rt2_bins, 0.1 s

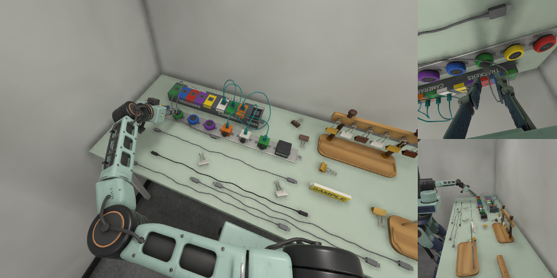R 479 558 106, 77 0 -64, 1 100 2, 30. Base. Camera -13 163 725, 53 22 -82, 38 -92 0

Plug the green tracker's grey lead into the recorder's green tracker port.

0 128 125 128 128 128 128 200 128 130 128
